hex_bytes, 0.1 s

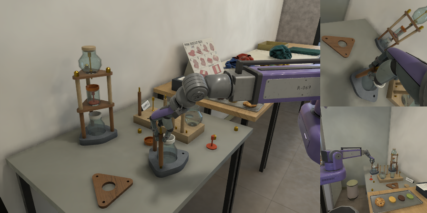R 11 432 729, 4 100 4, -86 1 51, 9, tips 15 35 122, 24 58 122, 6 60 122, -8 29 64, -17 31 57. Base. Camera 587, 1 40 92, 100 -2 0

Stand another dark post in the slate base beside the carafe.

8027F7801800800800FFF800800800800800800800800800800800800800800800800800800
